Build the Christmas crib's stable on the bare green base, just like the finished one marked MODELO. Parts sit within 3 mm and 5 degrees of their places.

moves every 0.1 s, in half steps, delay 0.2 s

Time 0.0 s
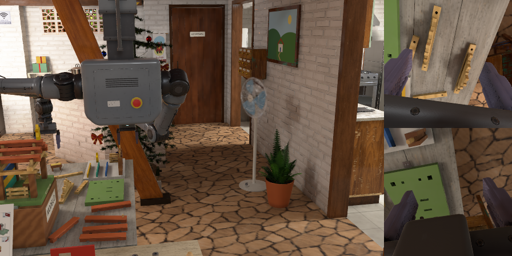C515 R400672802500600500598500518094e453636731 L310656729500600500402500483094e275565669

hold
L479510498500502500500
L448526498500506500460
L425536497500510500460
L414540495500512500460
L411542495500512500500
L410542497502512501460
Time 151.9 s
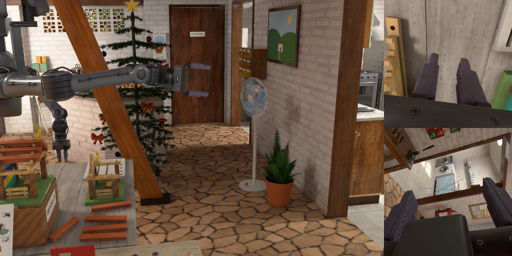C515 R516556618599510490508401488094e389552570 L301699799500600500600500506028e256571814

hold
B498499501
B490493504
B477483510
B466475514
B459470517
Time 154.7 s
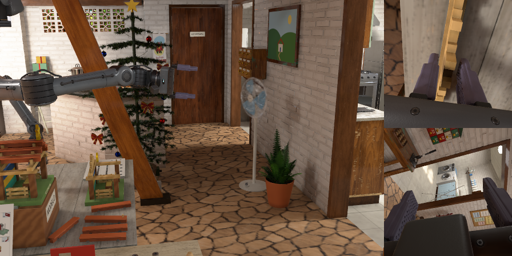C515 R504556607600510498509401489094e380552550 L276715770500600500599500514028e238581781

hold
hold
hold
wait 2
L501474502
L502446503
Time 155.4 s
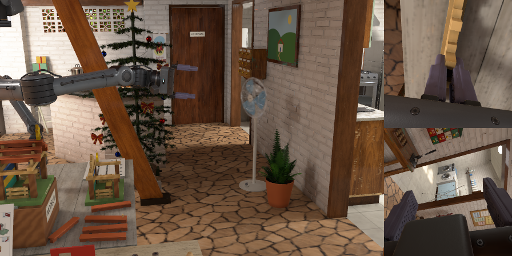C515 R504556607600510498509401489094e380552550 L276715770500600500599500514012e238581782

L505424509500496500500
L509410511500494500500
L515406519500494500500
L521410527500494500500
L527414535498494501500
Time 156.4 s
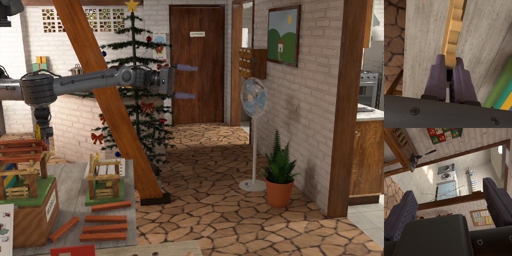C515 R504556607600510498509401489094e380552550 L286673783500600500597500523012e223564781

L548442562501494502500
L550442565500494500500
L546444563500494500500
L548444562500494500500
L544450557500494500500
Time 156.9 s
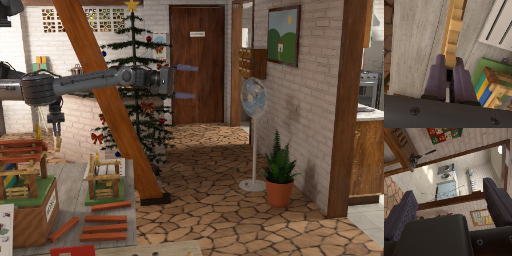C515 R504556607600510498509401489094e380552550 L299657800500600500596500529012e231561784

L537458548500494500500
L521476527e527484502
L507492510
hold
hold
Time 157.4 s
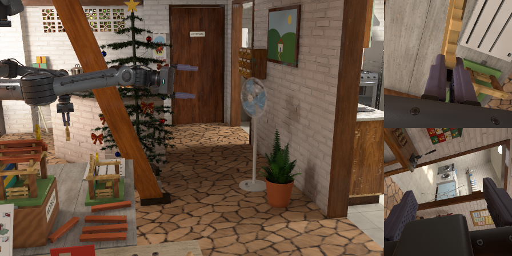C515 R504556607600509498509401489094e380552550 L308646812500600499594500533012e243558785

B501500500
B503494497
B507484491
B512472485
B517461480
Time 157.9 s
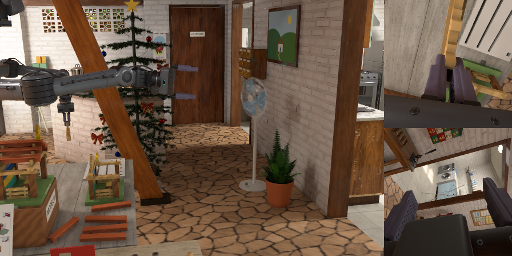C515 R505556605599510497509401489094e381552549 L310646811500600500595500532012e244558785

L503500497 B521453476
B523448473
B524445472
B524444471
B523445472
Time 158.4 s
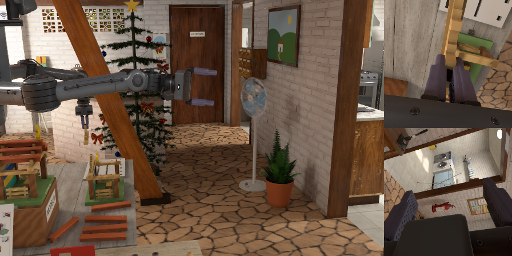C515 R522556567599509488508401488094e392552525 L346646790500600500597500524012e275558771

B522449474
B519456477
B515466481
B511476487
B506487493
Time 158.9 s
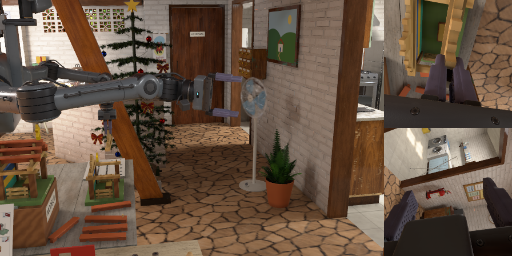C515 R536555522597509479507401488094e403552492 L384646761500600500599500514012e313558749

hold
hold
hold
hold
hold
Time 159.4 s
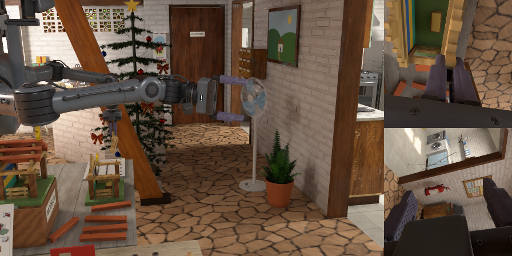C515 R538556514597510477507401487094e405552484 L390646756500600500599500512012e321558744

hold
L500530500500498500500
L500562497500496500500
L500578497500494500500
L500580500500494500500
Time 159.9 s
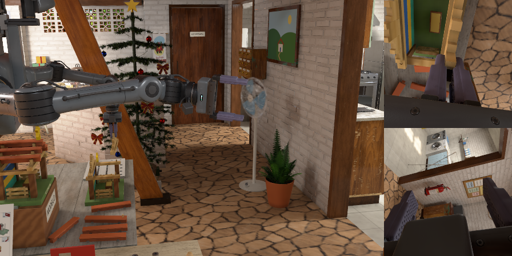C515 R538556514597510477507401487094e405552484 L390651756500600499599500513012e322558744

L500576500500494500500
L500564500501496498500
L500540500501498498500
L499516502
L502504501
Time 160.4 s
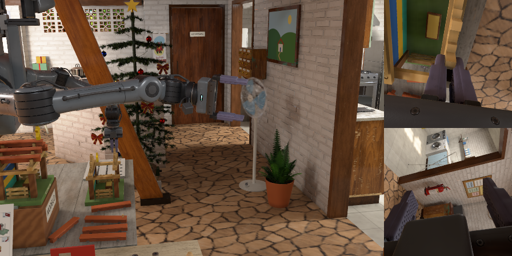C515 R538556514597510477507401487094e405552484 L390671756500600500598500518012e327566742

L500500500
hold
hold
hold
hold
L502502501
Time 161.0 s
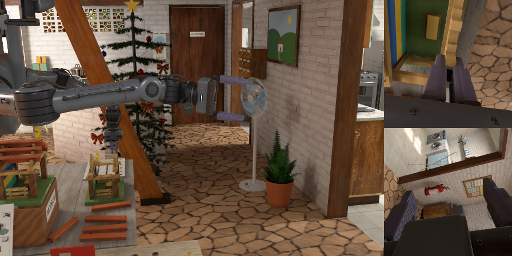C515 R538556514597510477507401487094e405552484 L390672756500600500598500518012e327567742

L503506503
L502510501
L500510503
L499508502
L500508500
L501508498
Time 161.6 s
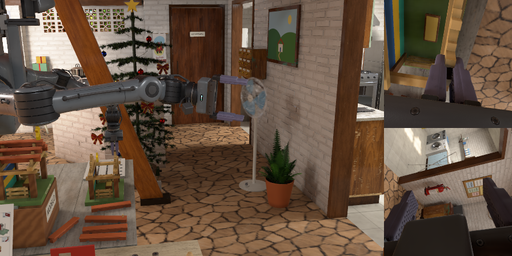C515 R538556514597510477507401487094e405552484 L390674756500600500598500518012e328568742

L501508498
L500508500
L499508502
L499508502
L500508500
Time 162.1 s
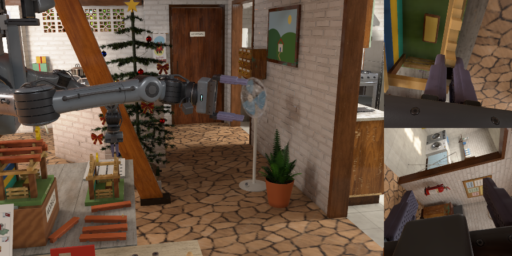C515 R538556514597510477507401487094e405552484 L390677756500600500598500518012e329569741

L500508500
hold
L498500499
hold
hold
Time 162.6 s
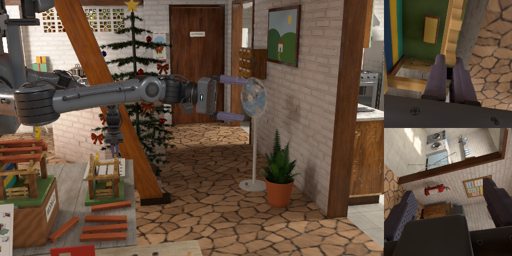C515 R538556514597510477507401487094e405552484 L390677756500600500598500518012e329569741

hold
hold
hold
L500500500500500500513
hold
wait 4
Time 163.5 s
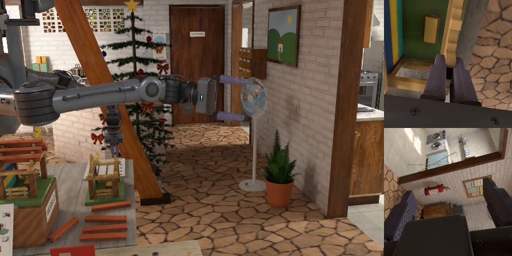C515 R538556514597510477507401487094e405552484 L390677756500600500598500518020e329569741

L500498500
L501474496500506500500
L501448490500514500500
L502450473500524500500
L503468453500532500524
L503494440499534502500
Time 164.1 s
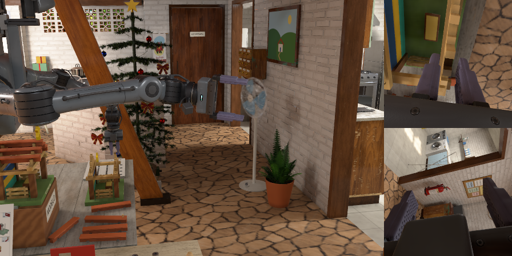C515 R538556514597510477507401487094e405552484 L390671755500600500599500513025e327567742

L502516439499536502500
L502530439500536500500
L503536440498534499500
L505536441498534499500
L504534443500536500500
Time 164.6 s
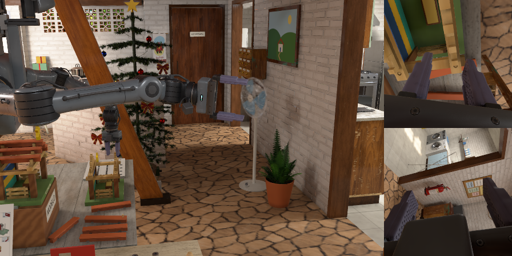C515 R538556514597510477507401487094e405552484 L391671740500600500598500480049e327567742

L502534442500536500500e525508492
L504536443500534500500
L504536443500534500500
L502538444500536500500
L501542449500536500500
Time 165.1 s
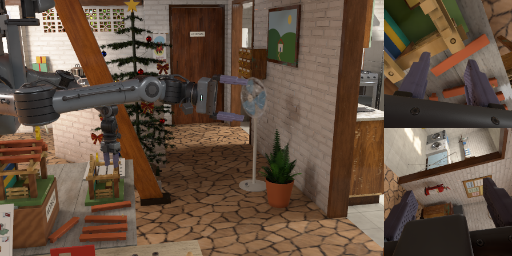C515 R538556514597510477507401487094e405552484 L392681724500600500586500448049e333570740

L501548452500534500500
L502552457500534500500
L503556466498534499500
L501560474498534499500
L500564479500536500500
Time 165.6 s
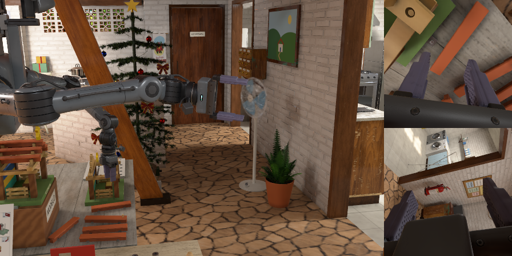C515 R538556514597510477507401487094e405552484 L393694709499600500563500423049e342577735

L502564486500534500500
L501560493500530500500e526526475
L500536497501520498500
L501510498
hold
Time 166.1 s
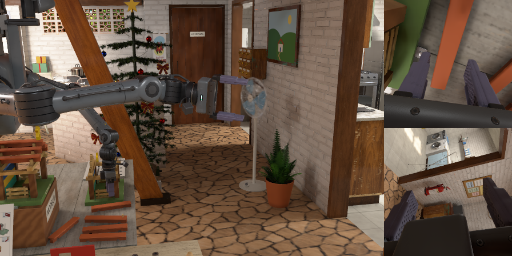C515 R538556514597510477507401487094e405552484 L393711704499600500535500406049e349586728

hold
L498538499
L498574499
L498572496
L500550500
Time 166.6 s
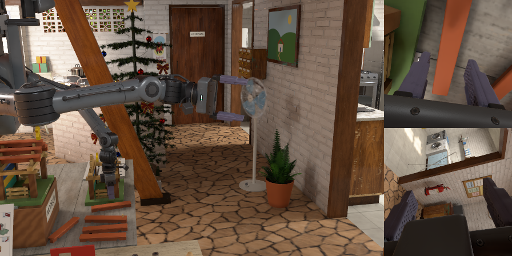C515 R538556514597510477507401487094e405552484 L393716705500600500532500405049e351589726

L500524503
hold
L501500498
L501500498500500500460
L500500500500500500460
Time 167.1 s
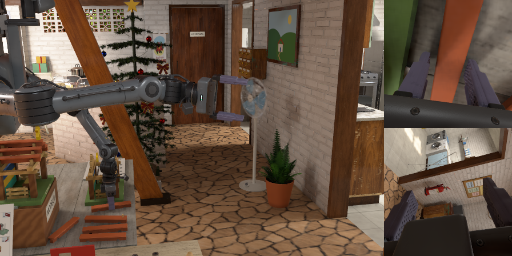C515 R538556514597510477507401487094e405552484 L392727704500600500532500405049e353597720

L500500500500500500460
hold
L500500500500500500460
L500500500500500500490
L500500500500500500490
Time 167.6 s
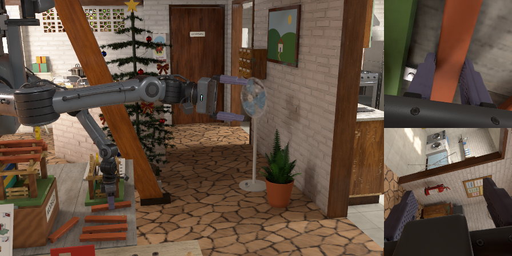C515 R538556514597510477507401487094e405552484 L393728704500600500532500405034e353597720

L500500500500500500490
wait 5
L500468500
L500434503
L499410507500502500500
L496400507499504502500e480432543
L494396510499506502500
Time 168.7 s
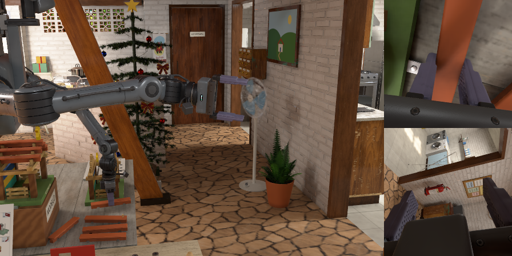C515 R538556514597510477507401487094e405552484 L393720704500600500532500405033e351592724

L493394515500508500500
L488396524500508500500
L483402533500506503500
L474416549500506503500
L466432568499508502500
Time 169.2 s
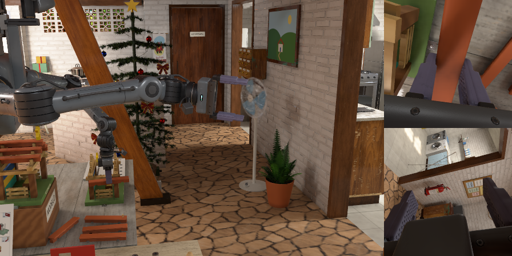C515 R538556514597510477507401487094e405552484 L391691708501600500526500404033e341573736

L458456585499508502500
L457480589500506500500e433478517
L464508574500506500500e460492508
L473526553e479500503
L485522527e492504501
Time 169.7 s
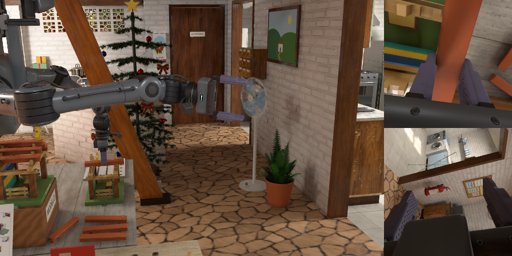C515 R538556514597510477507401487094e405552484 L381676727500600500520500402033e323564743

hold
hold
hold
L500500500
L500500500500502500500
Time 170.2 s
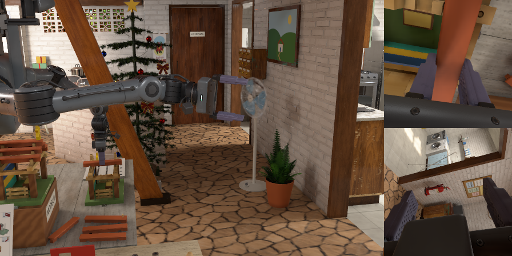C515 R538556514597510477507401487094e405552484 L377679735500600500518500402033e320564743

hold
hold
L500502500
L500504500
L500508500
L500510500
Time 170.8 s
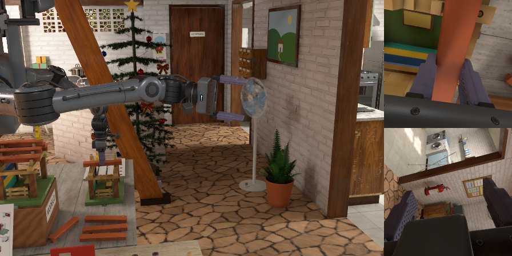C515 R538556514597510477507401487094e405552484 L377680735500600500517500402033e320564743

L500510500
L500510503
L500510503
L500510500
L500512497
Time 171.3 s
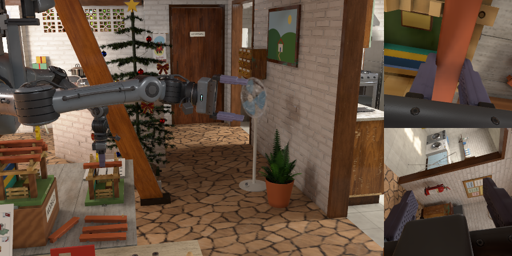C515 R538556514597510477507401487094e405552484 L377682735500600500517500402033e321565743

L500500500
L498500499
hold
hold
hold
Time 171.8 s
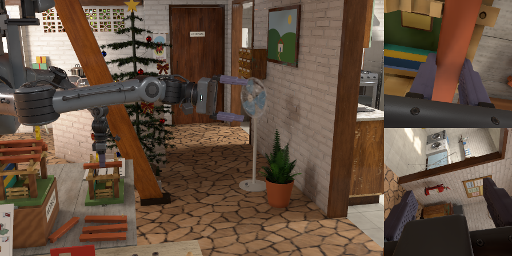C515 R538556514597510477507401487094e405552484 L377683735500600500517500402033e321565743

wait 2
L500498500
L500494500
L500494500500498500500
hold
L501500498
hold
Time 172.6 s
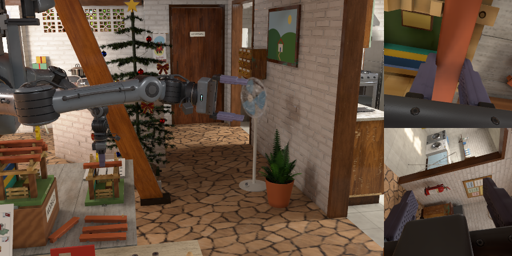C515 R538556514597510477507401487094e405552484 L377682735500600500518500402033e321565743

L500504500
L499508502
L500510500
L500510500
L500510500
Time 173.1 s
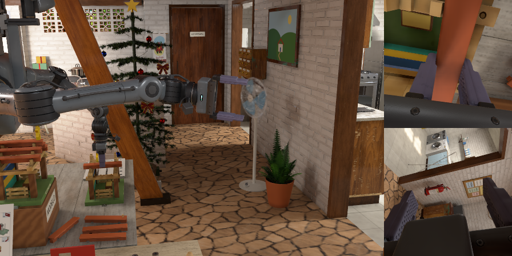C515 R538556514597510477507401487094e405552484 L377683735500600500518500402033e321566743

L500508500
hold
L500502500
hold
hold
L500500500
hold
hold
hold
L500500500500500500513
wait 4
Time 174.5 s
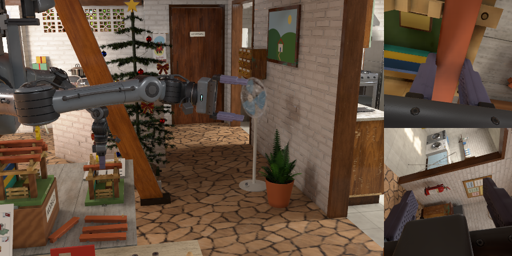C515 R538556514597510477507401487094e405552484 L377685735500600500518500402033e322566743

hold
L500486500
L500452500
L496434489500494500500
L488452458500482500500
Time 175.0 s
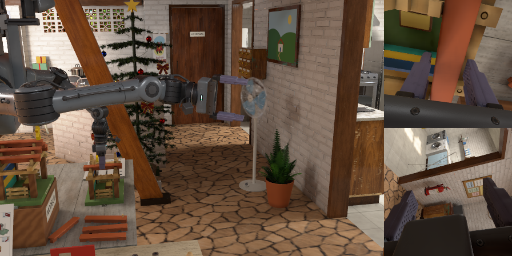C515 R538556514597510477507401487094e405552484 L377684734500600500518500402046e322566743

L480486428500472500503
L477518413500468500500
L474540410499468502500
L475546408499468502500
L473546407500466500500e539526491
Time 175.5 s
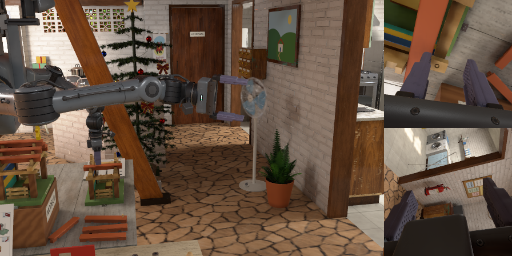C515 R538556514597510477507401487094e405552484 L374676721500600500536500407046e317564744

L473544407500466500500e546530486
L474544410500468500500e545538483
L474544410500468500500e545544480
L472544409500466500500e549550473
L475544408498466499500
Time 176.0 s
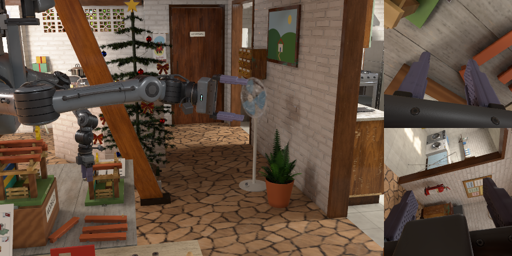C515 R538556514597510477507401487094e405552484 L366688695499600500564500423049e328573740

L475546408498468499500
L474546410500468500500
L475544408500468500500
L475544408500468500500
L474542413500468500500
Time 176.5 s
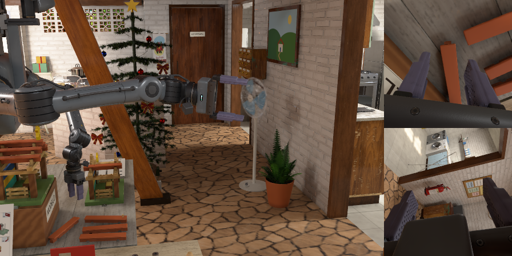C515 R538556514597510477507401487094e405552484 L359701670500600500585500447049e341589731

L476538420500470500500e522560443
L482530438500478500500e516544453
L492514469500490500500e505522478
Le500504497
L500500503
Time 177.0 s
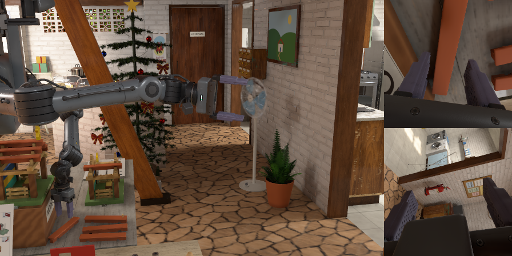C515 R538556514597510477507401487094e405552484 L352712647500600500596500473049e348607715

hold
L500514500
L499548502
L497570500
L497564500
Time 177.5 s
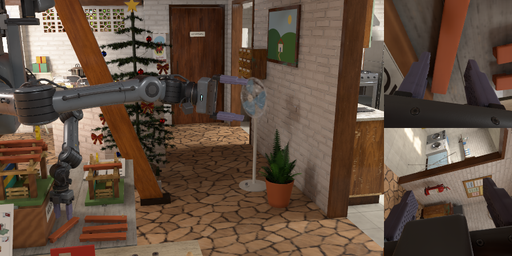C515 R538556514597510477507401487094e405552484 L352714647500600500596500474049e348608715

L499542502498502499500
L500518500
L500504500
L500500500
L500500500500500500460
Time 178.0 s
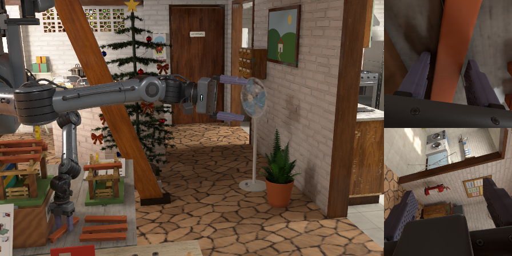C515 R538556514597510477507401487094e405552484 L352727647500600500596500473049e346613710

L500500500500500500460
L500500500500500500460
hold
L500500500500500500465
hold
hold
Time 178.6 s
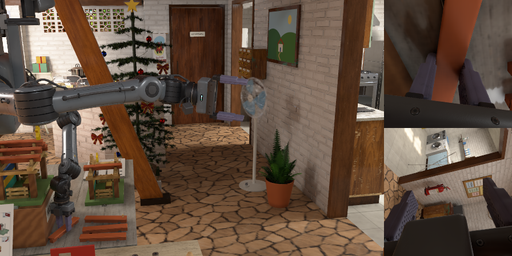C515 R538556514597510477507401487094e405552484 L352728647500600500596500473033e346613710

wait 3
L500486500e506492505
L504470501e509486511
L523458506
L543452508
L559448510
L566448511
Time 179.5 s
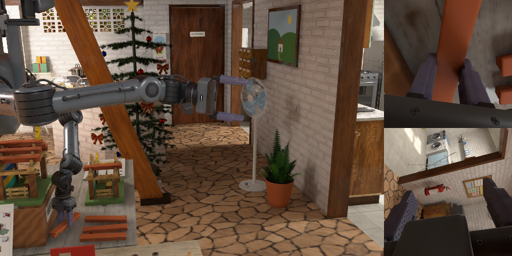C515 R538556514597510477507401487094e405552484 L355720647500600499596500473033e348610713

L563452512
L553460511
L532476506
hold
hold
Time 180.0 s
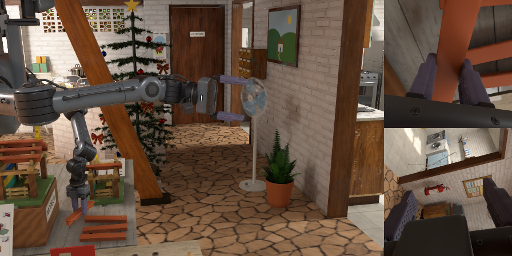C515 R538556514597509477507401487094e405552484 L371708650500600499596500473033e354603715

hold
L500462506500504500500e508476512
L500424518500510500500
L502416544500516500500
L500424565502522501500
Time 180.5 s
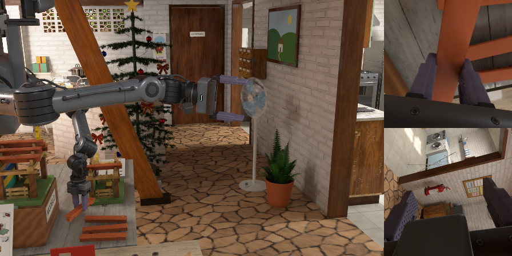C515 R538556514597510477507401488094e405552484 L371702651500600499596500470033e355600716

L499440585502524501500
L500456597500524500500
L498466602500524500500
L498468602500524500500e428442549
L500468602500522500500
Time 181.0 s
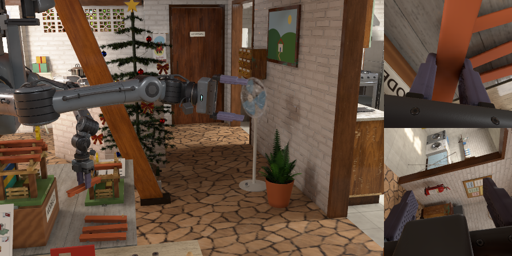C515 R538556514597510477507401487094e405552484 L371684673500600500587500451033e345584731

L502468603500522500500
L499470604500524500500
L499470604500524500500
L499470604502524501500
L500468602502524501500
